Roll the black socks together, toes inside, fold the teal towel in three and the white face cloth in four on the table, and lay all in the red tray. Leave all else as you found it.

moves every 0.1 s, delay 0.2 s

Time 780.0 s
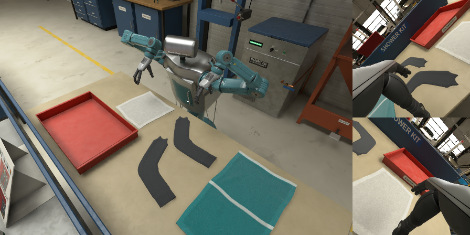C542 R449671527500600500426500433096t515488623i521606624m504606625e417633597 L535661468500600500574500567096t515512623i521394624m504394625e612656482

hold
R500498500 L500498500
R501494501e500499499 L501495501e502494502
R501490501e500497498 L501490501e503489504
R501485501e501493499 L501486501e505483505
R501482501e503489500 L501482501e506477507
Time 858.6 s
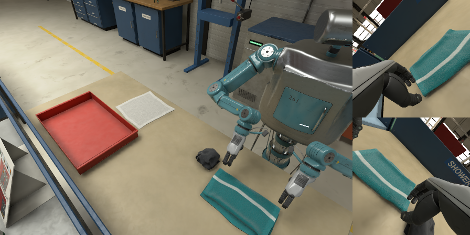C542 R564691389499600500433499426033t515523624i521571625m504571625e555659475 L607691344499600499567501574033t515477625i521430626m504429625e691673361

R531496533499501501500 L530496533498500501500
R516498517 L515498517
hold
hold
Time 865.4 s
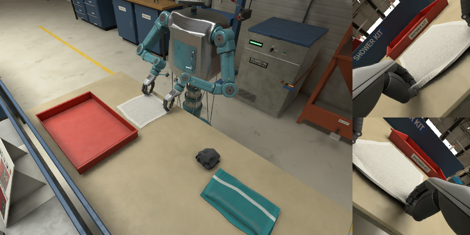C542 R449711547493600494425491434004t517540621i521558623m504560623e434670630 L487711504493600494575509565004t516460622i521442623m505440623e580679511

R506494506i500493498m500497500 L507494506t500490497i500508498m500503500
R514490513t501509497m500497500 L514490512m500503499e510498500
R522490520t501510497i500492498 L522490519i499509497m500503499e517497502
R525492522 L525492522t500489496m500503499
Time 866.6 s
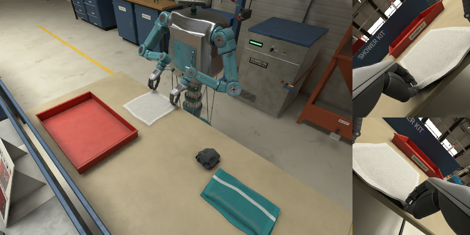C542 R459707556493600494425491434001t517541623i521557625m504556624e437672633 L496707513493600494575509566002t517459622i522443625m504443624e587678514

R481474480502499497500e485490479 L482475482502499497500t500487495
R472464471503498496500e480484471 L474468474504499496500i499511496
R469464469504498496500e482482469 L471468471504499495500
R467471467505498495500m501496498e485482471 L470474470504499495500
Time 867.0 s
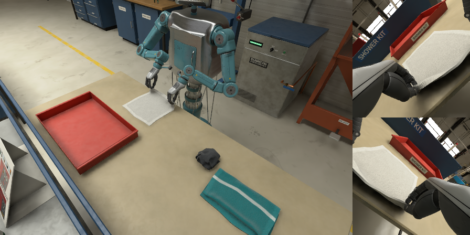C542 R454699550496600496426495433000t517541623i521557625m504556624e435671629 L492700508496600496574506567001t517459623i522443625m504444624e581678511

R464481464505498495500e487483472 L467482467505498495500
R462491462505499494500e490484473 L465492465505498495500
R462500462505498494500e494485474 L465500465506498494500
R464509464505498494500e497487475 L467509467506498494500
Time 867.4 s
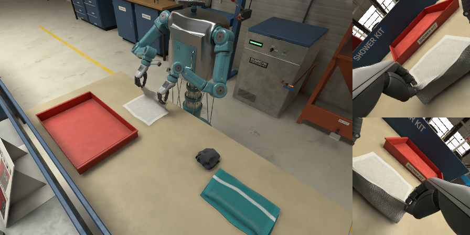C542 R441689538502600503427504431000t517541623i521557625m504555624e428663616 L480691496503600502573496568001t516459623i522443625m504444624e561675503

R468518468506499494500 L471516470506498494500
R472526472506499494500 L475523473506498494500
R475530475506499494500 L477528476506499494500
R480530481505499495500 L481528481505499495500
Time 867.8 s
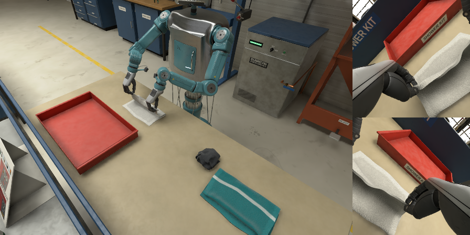C542 R425694521514598514430519431000t517541623i521557625m504555624e426657604 L465695481514598514569481569001t516460623i522443625m504444624e545668499

R485525486504499497500 L487523486503499497500m500504498
R489522490502499498500 L491519491502499498500
R492519492501499499500 L493517492501500499500
R493514494t500512496i499491497m500497499 L494513494501500499500t501488496i499509497m500503499
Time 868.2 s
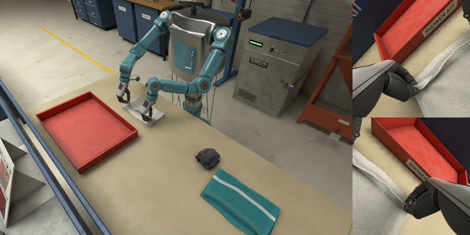C542 R417705513520596521433530432000t517541623i521557625m504555624e430654594 L458705474520596521567471569001t516460623i522444625m504444624e535663499

R495506494500500500500t499505498i499496498m500499500 L495506494t500495498i499504498m500501500
R495501495t499492501i500505500m500507501 L495501495t499508501i499495500m500493501
R496500496t499491501i500506500m500507501 L496500496t499509501i500494500m500494501
R496500496t499489501i501507501m500508501 L496500496t499511502i500493501m500493501
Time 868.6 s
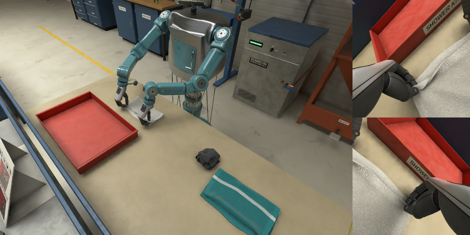C542 R415709511522595522434531432001t516540623i521557625m504556624e432653589 L455709471522595523566468568002t516460623i521443625m504444624e531660499

R496500496t499488501i500509501m500509501 L496500495t500512501i500490501m500491501
R497489497497500503500i500508500m500508500 L497489497496500503500t500509500m500492500
R499473500492500508500t500497500i500504500m500504500 L500473500492501508500i500494500
R503467511491498509500t500498500i500503500m500503500 L514469505491505510500
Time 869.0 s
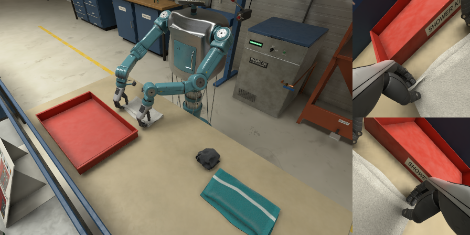C542 R413709509521595522434530431024t515527624i521566625m504566625e433652587 L454709469521595522566469568025t515473625i521434626m504434626e528659499

R506473524493495506500t500501500i500499500m500499500 L530477510494512510500t500499500i500501500m500501500
R508480534495493504500t500497500i500502500m500502500e482505545 L544487515497520508500t500500501i500501500m501500500
R509485541496491503500t500499500i500500501m499500500 L553493517498525507500t500500501
R510487545497490502500t500497500i500502500m500502500 L557496519498526506500t500501500i500499500m500499500e574505491
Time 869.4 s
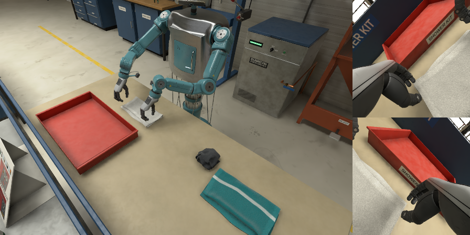C542 R414697515510599511435514425029t515525624i521569625m504569625e427654599 L461698472509599510577487562031t515476624i521430626m504431625e541665497

R510488546498490501500t501500500i500501500m500501500 L559497519499527506500t500499499i500501500m499500500e575497492
R509488546498490501500t500498500i500502500m500502500 L559497518500527506500i500499500
R509488546498490501500t501500500i500501500m500500499 L559497518500527506500i500500499
R509487546497490501500t500499500i500501500m500501500 L559497518499527506500i500499500
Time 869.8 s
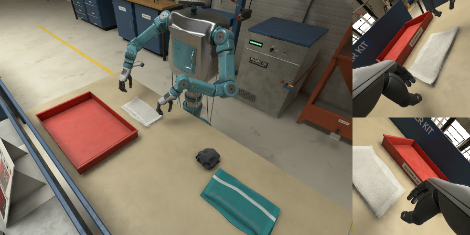C542 R417691531505600507444508417033t515523624i521570625m504571625e421655620 L482696479502600504594496533031t515476625i521430626m504430625e572668493

R510487545497490501500 L559497518499527506500t500501500i500501500m501500500
R509488542498490501500t500499500i500501500 L554497517499526506500t500498500m501501500
R507490537499491501500 L548497514500523505500t500500501i500501500
R506492532499493501500 L542497512500519504500
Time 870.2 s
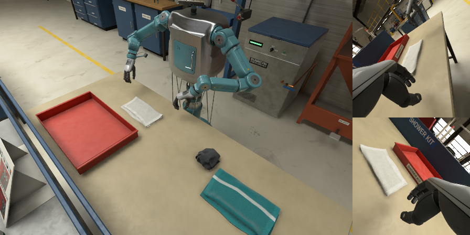C542 R421686551502600502457503410034t515522624i521572626m504572625e418650643 L507695486494600503600506493030t515476624i521430625m504430625e604656494

R504495521499496500500 L526498507500512503500t500501500
L510499502500505501500m500499500
hold
hold
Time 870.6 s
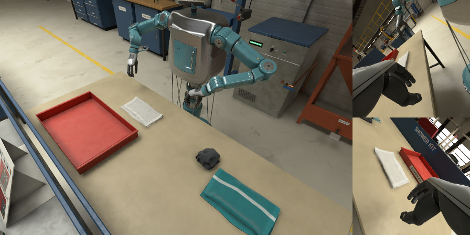C542 R424682564500600500466500406035t515522624i521572626m504572625e419640659 L524693492488599504593512466029t515476625i521431625m504431625e619637494

R500499500
hold
hold
L501500500
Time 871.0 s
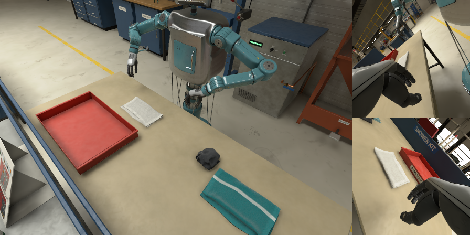C542 R424682564500600500467500406035t515522624i521572626m504572625e419640659 L524693492489599504593512466030t515476624i521431625m504430625e619636494

hold
hold
hold
B501501497
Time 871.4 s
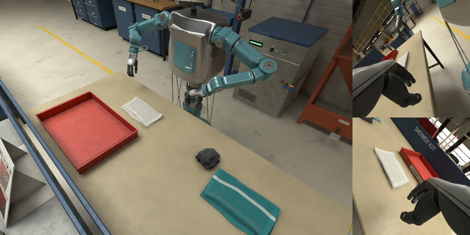C542 R424682564500600500467500406035t515522624i521572626m504572625e419640659 L524693492489599504593512466030t515476624i521431625m504430625e620636494

B505505487
B511510473
B517514459
L499501499 B522518448
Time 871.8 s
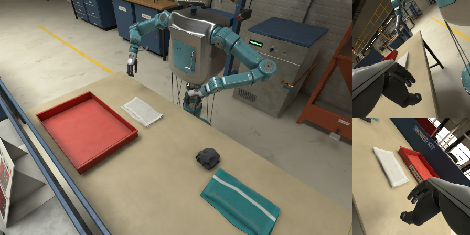C542 R423682566500600500464500407035t515522624i521572626m504572625e420640660 L521693490489599504592512463030t515476624i521431625m504430625e618636491

B526521439
B528522433
B529522430
B529522431
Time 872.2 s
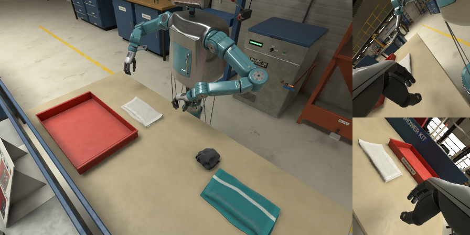C542 R418682572500600500449500414035t515522624i521572626m504572625e430640665 L502693481490599506584512448030t515476624i521431625m504430625e599636468

B527521436
B523519444
B519516454
B513511467
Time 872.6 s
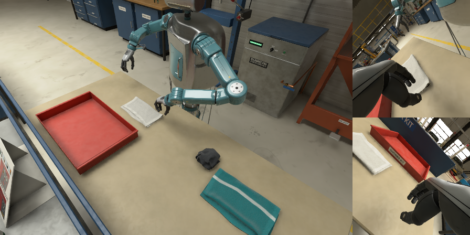C542 R413682581500600500432500427035t515522624i521572626m504572625e444640669 L476693474491599508572512431030t515476624i521431625m504430625e568636441

B507506481
hold
hold
hold
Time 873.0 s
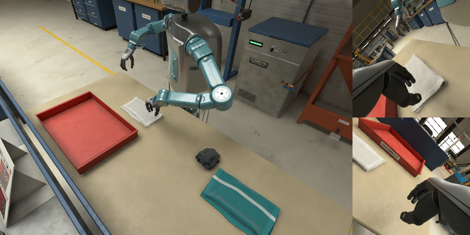C542 R411682585500600500426500433035t515522624i521572626m504572625e452640671 L465693473492599509565512425030t515476624i521431625m504430625e550636430

hold
hold
L497516502500499500500
L494531505500498500500
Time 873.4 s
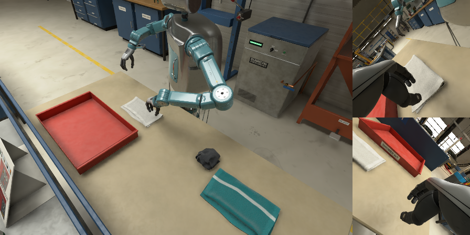C542 R411682585500600500426500433035t515522624i521572626m504572625e452640671 L465693474492599509566512426030t515476624i521431625m504430625e550636430

L492535506500498500500
L493533505500498500500
L496526503
L499517502t500498500i500503500m500503500
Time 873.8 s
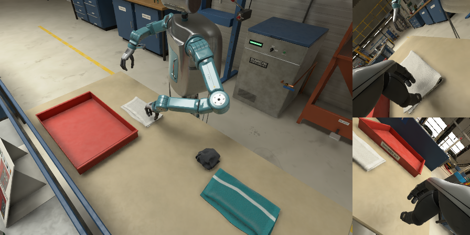C542 R411682585500600500426500433035t515522624i521572626m504572625e452640671 L463705476492599509568512427030t515476624i521431625m504430625e549645434

L500508501500500501500t500497500i500502500m500501500
L500504501501500501500t501491499i500505499m500502500
L499504501502499501500t501485496i500509497m500505498
L499504501502499502500t502484495i500511497m500506498
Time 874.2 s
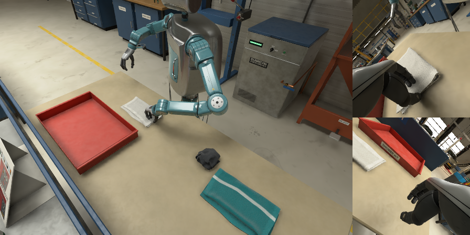C542 R411682585500600500426500433035t515522624i521572626m504572625e452640671 L462711476491599509568513428027t515474624i521433625m504432625e548651437

L500503500502500502500i499509498m500505499
L500502500t501493498
L500502501501500501500i500507498
L499503501502500501500t501492498i500508498m500503499
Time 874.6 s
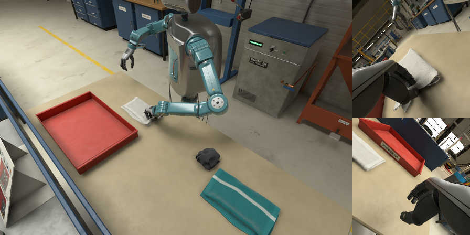C542 R411682585500600500426500433035t515522624i521572626m504572625e452640671 L461711477488599512568517429009t516462621i521439624m504436624e549651437

L499503501502500501500t501491498m500504500
L499502501501500501500
L500501501t501491497i500508497
L500500500t501490497i500509497m500504499
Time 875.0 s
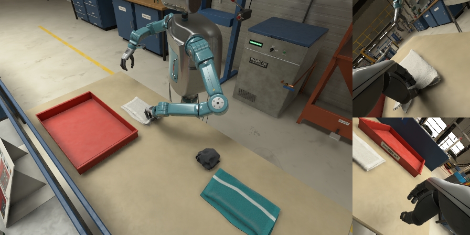C542 R411682585500600500426500433035t515522624i521572626m504572625e452640671 L461711478486598515567520429007t516461622i521440624m504438624e549652438

L500500500500500500500
L500497501
L498487503t501489496i499510497
L496478505m500504498
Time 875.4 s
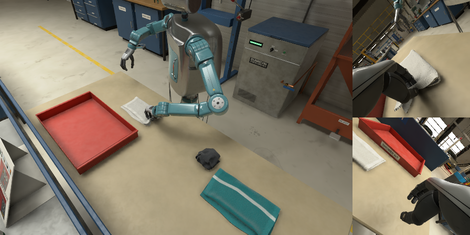C542 R411682585500600500426500433035t515522624i521572626m504572625e452640671 L460711478486598515568521429006t516461622i521440624m504439624e549652438

L497483503
L499493501m500504499
hold
Li499510497m500504499
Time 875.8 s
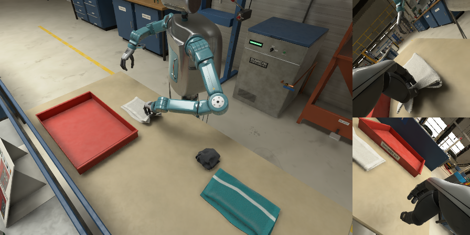C542 R411682585500600500426500433035t515522624i521572626m504572625e452640671 L459704479486598515567520429006t516461622i521441624m504440624e548650436

Lt501488496
L498498502
L488486512496501496500i500511496m500505498
L478473524492501491500t501487495
L472470529490500490500
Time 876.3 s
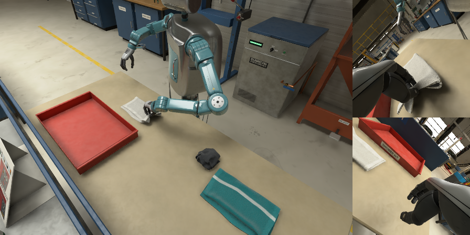C542 R411682585500600500426500433035t515522624i521572626m504572625e452640671 L459703480487598514568519429005t516461623i521441625m504441624e548650436

L470474531489499491500
L468482533490499491500
L467491534491500492500
L467501534491500492500
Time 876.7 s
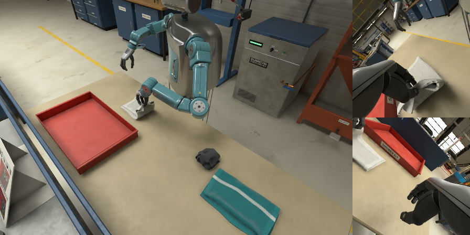C542 R411682585500600500426500433035t515522624i521572626m504572625e452640671 L447692492501600499569499427005t516462623i521442625m504441624e526658439

L469509533491500492500
L473517529491500491500
L477522525491500491500t501486495
L481524520492500493500
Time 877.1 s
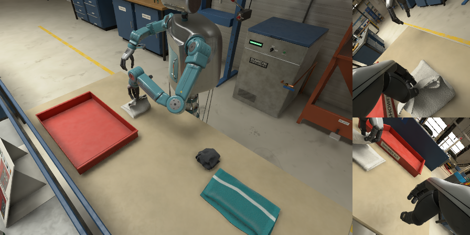C542 R411682585500600500426500433035t515522624i521572626m504572625e452640671 L434693506514598486568480429005t516462623i521442625m504442624e499664452

L485524517493500495500
L489522513495500496500
L491518510497501497500
L493510507t501490497i499507498m500503500
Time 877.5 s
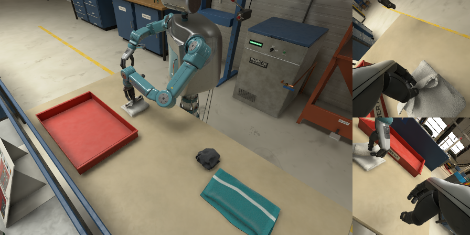C542 R411682585500600500426500433035t515522624i521572626m504572625e452640671 L427702513523594475565466432005t516462623i521443625m504442624e485664465

L494503506t499500500i499500500m500498501
L495501505t499509501i500493501m500494501
L495500505t499506501i500496500m500496500
L495500505t500512501i500491500m500492500
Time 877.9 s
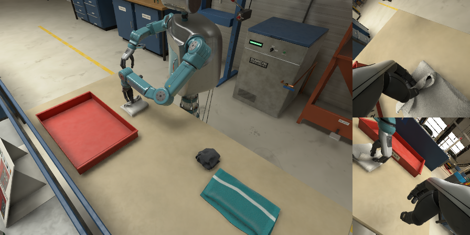C542 R411682585500600500426500433035t515522624i521572626m504572625e452640671 L424707517526593472563462433007t515463624i521441625m504441625e481664470

L496498504501499501500t500513500i500491500m500492500
L499486502505499505500t500513500i500493500
L502474498509500509500t500502500i500499500m500499500
L507472492511500511500t501500500i500498500m500498500
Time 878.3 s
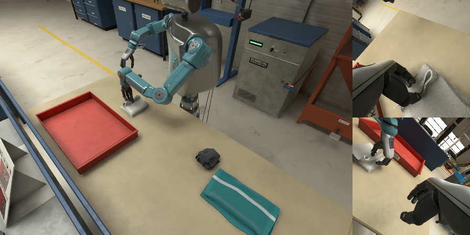C542 R411682585500600500426500433035t515522624i521572626m504572625e452640671 L422706519525593474564464432030t515476624i521431625m504431625e480664472

L513476486513500511500t501500500i500497500m500497500
L522482476513500512500t500502500i500496500m500496500
L529487468513500512500
L533491465514500512500t500504500i500496500m500496500e566502464
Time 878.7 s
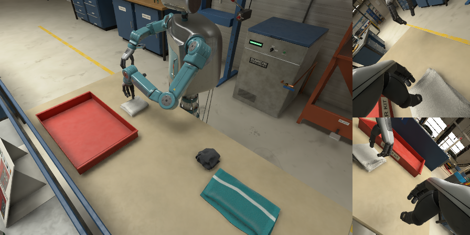C542 R411682585500600500426500433035t515522624i521572626m504572625e452640671 L424696516511599488568484429034t515478624i521429625m504429625e488665463

L532492467513500512500
L520495480507500507500
L507499493502501502500t500501500
hold
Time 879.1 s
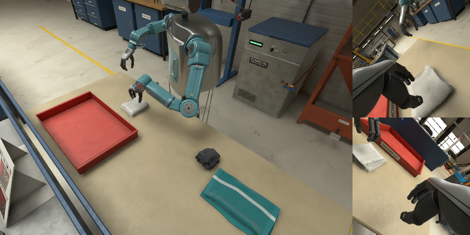C542 R411682585500600500426500433035t515522624i521572626m504572625e452640671 L438691502491599509569513428043t515482624i521424625m504424625e515666447

hold
L499516500502499501500
L499533501504499503500
L499539502504500504500
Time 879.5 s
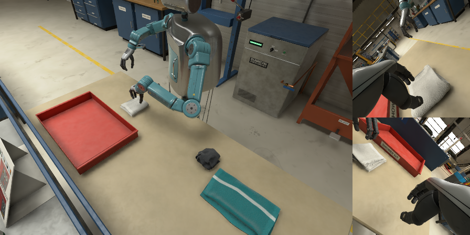C542 R411682585500600500426500433035t515522624i521572626m504572625e452640671 L438691502490599510568514428044t515483624i521424625m504424625e518665446

L498536502504500504500
L499527501
L500518500501500501500t500497500i500502500m500503500
L499509501501500502500t500496500m500501500
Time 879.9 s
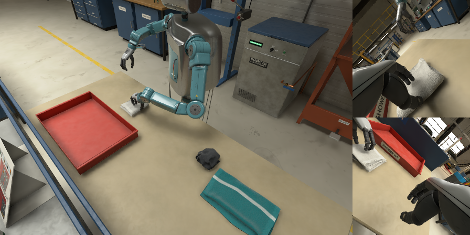C542 R411682585500600500426500433035t515522624i521572626m504572625e452640671 L437707503485598516567522429044t515483624i521424625m504424625e524669449

L499505501502500502500t500489498i500507499m500503499
L499504502503500502500t501483497i500511498m500506499
L498504502503500503500t501484497i500512498m500506499
L498503502503500503500t501487497i500510498m500506499
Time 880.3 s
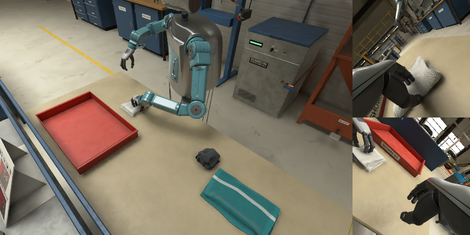C542 R412682585500600500426500433035t515522624i521572626m504572625e452640671 L437710503483597518567525430037t515478624i521426625m504425625e526670450

L499502501503500503500t501490497i500509498m500506499
L499502501503500503500i500509498
L498503502503500502500t500491498m500505500
L498502502503500502500t500491498i499509498
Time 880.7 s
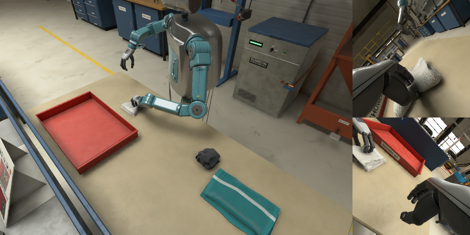C542 R411682585500600500426500433035t515522624i521572626m504572625e452640671 L436710504477595523565532431020t517467622i521433624m504431624e527670451

L498502502503500503500t500490497m500505499
L498503502503500503500t500489497i499509498
L499503502503500502500i500509498m501505499
L499501502
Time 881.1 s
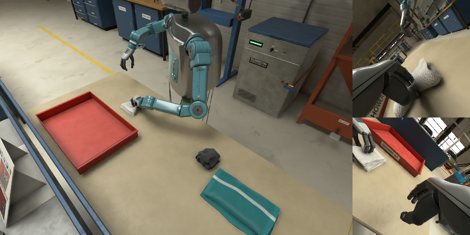C542 R411682585500600500426500433035t515522624i521572626m504572625e452640671 L435710505473592528564538433018t517467622i521435624m504433625e528671451

L500500502t500489497i500510498m501506499
L500499501500501500500
L500497501
L498489504497501497500t500487496i500510497m500506498
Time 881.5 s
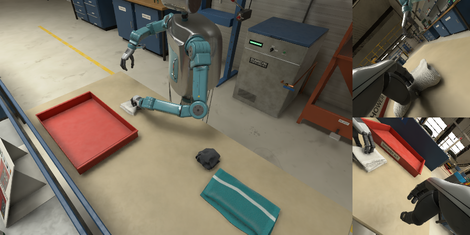C542 R411682585500600500426500433035t515522624i521572626m504572625e452640671 L434710505472591529563541434016t517466622i521436625m504434625e529671452

L495480506494500494500i500510497
L494475507492500493500m500506498
L494476506493500493500i500510497
L496485503495500496500t500487496
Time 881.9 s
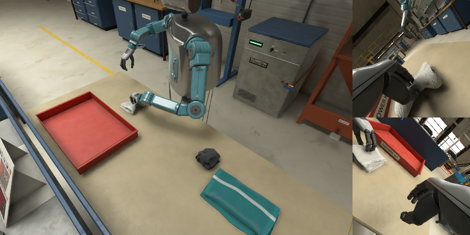C542 R411682585500600500426500433035t515522624i521572626m504572625e452640671 L434706506476594526564535432014t517465623i521437625m504436625e525670451

hold
L500499500500500500500
hold
Lm500505498
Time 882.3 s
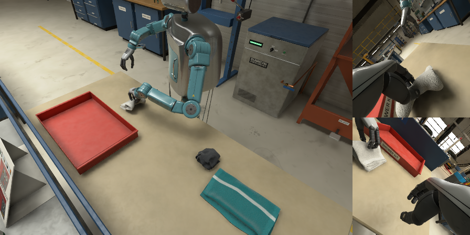C542 R411682585500600500426500433035t515522624i521572626m504572625e452640671 L432699508482597518566526430013t517465623i521438624m504437624e519670451

L499497500
L491481503499498498500
L482464506497496497500
L478456506497495497500t500486495
L478456504497494497500i499509497
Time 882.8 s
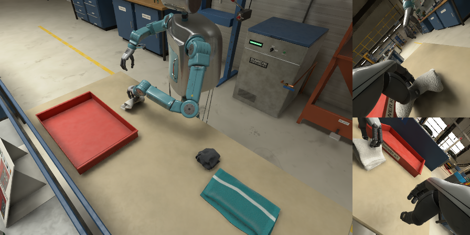C542 R411682585500600500426500433035t515522624i521572626m504572625e452640671 L430694508483597517568524431013t517465623i522438624m504437624e517669451

L479461494497489497500
L481467481498483497500
L483475467499477498500
L484481457500472499500m500505499e497495496
